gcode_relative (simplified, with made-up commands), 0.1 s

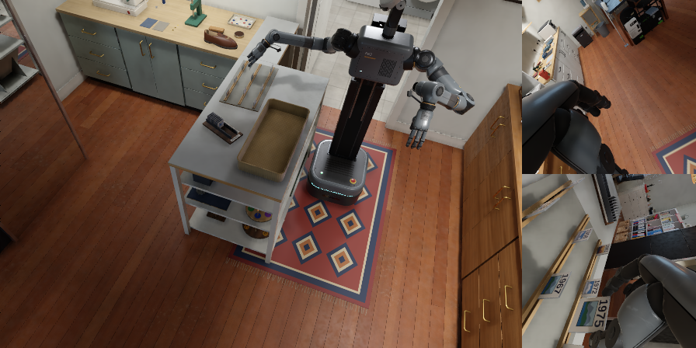R -32 -757 128, -5 -57 -82, 98 -19 8, 30, tips 17 14 124, 26 77 125, 6 44 70, -13 40 62. L 570 208 380, 0 0 -100, -100 0 0, 96, tips 17 13 122, 29 -106 123, 6 -107 125, -18 -107 121. Base. Camera 1910 -187 1583, -59 -13 -79, -29 96 6

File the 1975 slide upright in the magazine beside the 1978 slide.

T1 G91 G1 X22.6 Y-0.7 Z0.5 A0.0 B0.3 C-0.9 S15.0
